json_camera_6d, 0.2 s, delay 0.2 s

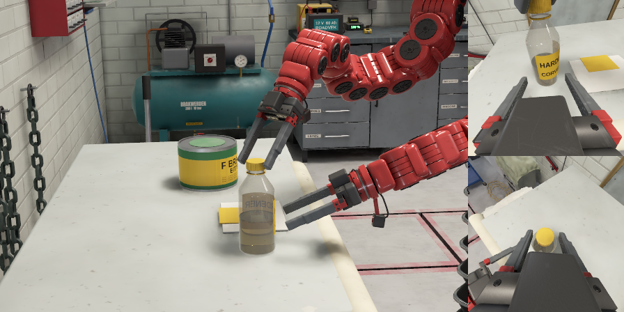R 42 8 1446, -43 86 -28, -74 -16 65, 55. L 112 118 1472, -90 41 13, 1 -27 96, 80. Camera 1501, -2 -96 -26
{"right": {"position": [0.042, 0.008, 1.446], "rotation": [-0.517, -0.490, -0.702, -0.739, -0.159, 0.655], "gripper": 0.055}, "left": {"position": [0.112, 0.118, 1.472], "rotation": [-0.430, -0.871, -0.239, 0.012, -0.271, 0.963], "gripper": 0.080}}

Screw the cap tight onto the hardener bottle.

{"right": {"position": [0.043, 0.007, 1.445], "rotation": [-0.561, -0.394, -0.728, -0.736, -0.165, 0.657], "gripper": 0.056}, "left": {"position": [0.097, 0.117, 1.474], "rotation": [-0.430, -0.871, -0.239, 0.012, -0.270, 0.963], "gripper": 0.080}}
